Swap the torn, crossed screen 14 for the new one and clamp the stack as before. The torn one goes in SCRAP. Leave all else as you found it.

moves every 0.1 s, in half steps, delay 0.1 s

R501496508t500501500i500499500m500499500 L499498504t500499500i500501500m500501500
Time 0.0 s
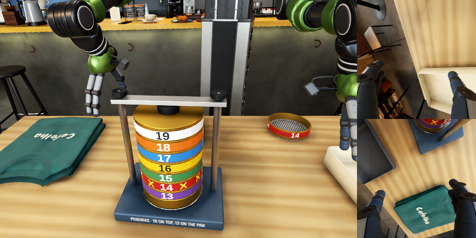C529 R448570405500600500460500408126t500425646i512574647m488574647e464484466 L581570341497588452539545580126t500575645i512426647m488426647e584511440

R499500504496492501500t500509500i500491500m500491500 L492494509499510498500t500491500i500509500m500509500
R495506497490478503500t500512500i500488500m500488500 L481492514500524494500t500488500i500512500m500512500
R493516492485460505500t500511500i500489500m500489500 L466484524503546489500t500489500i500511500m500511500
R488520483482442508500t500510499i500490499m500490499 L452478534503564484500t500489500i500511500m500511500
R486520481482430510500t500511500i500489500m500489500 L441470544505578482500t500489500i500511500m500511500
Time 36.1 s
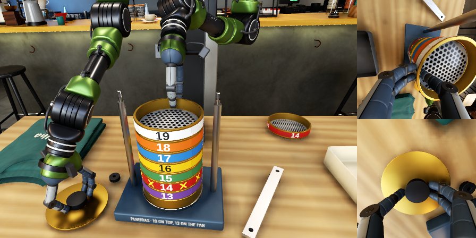C529 R431617355503600505553494585049t500468645i512534647m488534647e447521444 L495561382498598480489479403002t500511646i512493647m488492647e554534472

Rt500488501 Lt500465475i500525484m500528484
Rt500491501m500501500 Lt500466476
R502488504t500494500 L500490502494502502500t500467477
R502464504t500496500 L500476502486502502500
R512436514500498500500t500509500i500492500m500492500 L500460514482500502500
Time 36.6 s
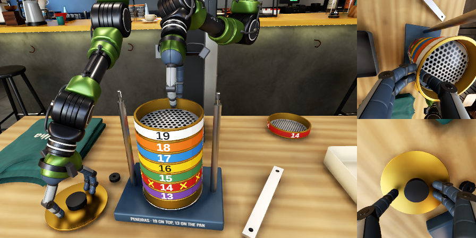C529 R431616355502600505553495585071t500453646i512541647m488541647e447521445 L495562382497598479489479403000t500508645i512494646m488494646e554534472

R531418534498494502500t500512500i500488500m500488500 L503448536486496502500
R551408559496492504500t500512500i500488500m500488500 L513450570492486500500
R567400577492490504500t500512500i500488500m500488500 L530458608496470500500
R575394587490488506500t500512500i500488500m500487500 L558478625498452500500
R579390593490486504500t500512500i500495500m500494500 L590498623498436500500
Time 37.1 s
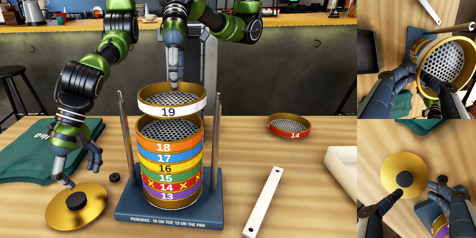C529 R438599363501600502549498587046t500465646i512528647m488528647e451530463 L496553392499596471496471404000t500508645i512494646m488494646e559535478

R581390593488486504500t500511500i500495500m500494500 L608534600498432500500
R585392589488484504500t500504499i500496499m500496499 L607574576498442498500
R591392581488482504500t500514495i500486496m500486496 L597610553498458498500
R599394570488480502500t500505499i500496499m500496499 L585632537500474498500
R613400548488476502500t500514495i500491497m500490497 L578642527500486498500
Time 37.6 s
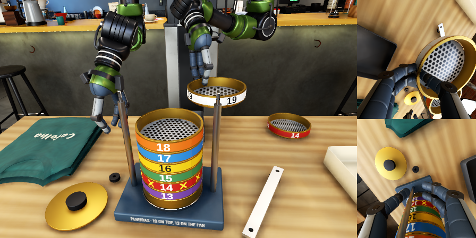C529 R456575382497600492539508592020t500480644i512517646m488516646e453534487 L517563413510596472537471412000t500508645i512494646m488494646e576533490

R626412520488472502500t500496503i500505502m500506502 L574646523
R636428492488470502500 L572644521
R640448472490470502500t500492503 L570638521498500498500t500468478m500528484
R618478470492476502500 L558622519
R580512479494484502500 L538598515
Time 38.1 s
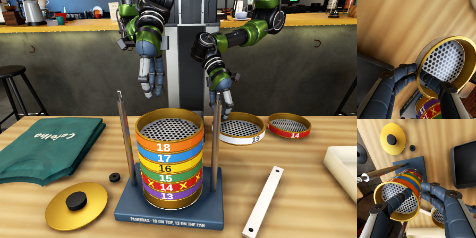C529 R484557386497598482519518597018t500482645i512517646m488517646e455534486 L534595418513596474542471414000t500508645i512494646m488494646e586530499

R540530491 L518564510498502500500
L504530506
R502508502500498498500
hold
hold
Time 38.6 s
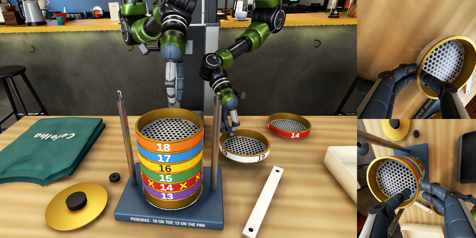C529 R495560382497598480512521597021t500481645i512518646m488518647e458534483 L539610420513596473542470414000t500508645i512494646m488494646e586529501

L500496500498500498500
hold
hold
R498514504 L498512502500500502500
R498528502498500500500t500504500i500496500m500496500 L498526502504500506500
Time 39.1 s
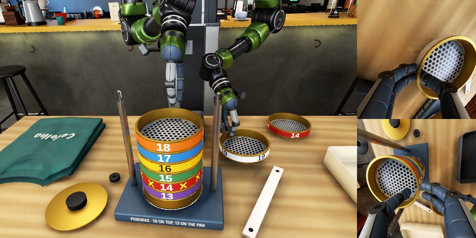C529 R495560382498598480511520597021t500481645i512518646m488518647e458534483 L539610419513595473541470414000t500508645i512494646m488494646e586529501

R498538502i500495500m500495500 L498532502
R500536502t500505500m500495500 L500526502
R500530502t500505500i500495500m500495500 L500518502
R500522502t500505500i500495500m500495500 L500514502t500475485i500519490m500522488
Rt500505500i500495500m500495500 L498508502t500491496i500507497m500508497
